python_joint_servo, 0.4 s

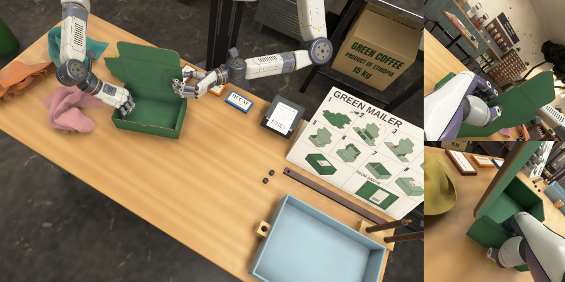R joints 71 53 -86 62 127 -74 -91, 563 -340 17, -4 5 -100, 1 100 5, 3, tips 17 38 124, 22 56 125, 5 56 124, -12 55 121, -27 54 109. L joints 45 24 -75 98 125 11 14, 516 -149 158, -9 -99 4, -100 9 -4, 2, tips 16 -41 123, 21 -58 125, 4 -59 125, -12 -62 121, -28 -57 110. Torso joints 660. Base. Camera 1080 -24 884, -43 2 -90, -10 99 7
right.servo_j([1.240, 0.929, -1.504, 1.087, 2.210, -1.285, -1.588])
right.gripper.move(0.003)
right.move_thumb(0.017, 0.038, 0.124)
right.move_index(0.022, 0.056, 0.125)
right.move_middle(0.005, 0.056, 0.124)
right.move_ring(-0.012, 0.055, 0.121)
right.move_little(-0.027, 0.054, 0.109)
left.servo_j([0.793, 0.416, -1.301, 1.713, 2.188, 0.185, 0.245])
left.gripper.move(0.002)
left.move_thumb(0.016, -0.041, 0.123)
left.move_index(0.021, -0.058, 0.125)
left.move_middle(0.004, -0.059, 0.125)
left.move_ring(-0.012, -0.062, 0.121)
left.move_little(-0.028, -0.057, 0.110)
torso.move(0.660)
base.move(0.000, 0.000, 0.000)

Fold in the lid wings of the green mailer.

right.servo_j([1.222, 0.911, -1.512, 1.060, 2.208, -1.280, -1.605])
right.gripper.move(0.000)
right.move_thumb(0.018, 0.064, 0.112)
right.move_index(0.020, 0.042, 0.120)
right.move_middle(0.005, 0.051, 0.122)
right.move_little(-0.028, 0.054, 0.109)
left.servo_j([0.748, 0.411, -1.245, 1.696, 2.141, 0.137, 0.263])
left.gripper.move(0.001)
left.move_thumb(0.016, -0.040, 0.123)
left.move_index(0.020, -0.059, 0.125)
left.move_middle(0.004, -0.060, 0.125)
left.move_ring(-0.012, -0.063, 0.121)
left.move_little(-0.028, -0.059, 0.110)
torso.move(0.659)
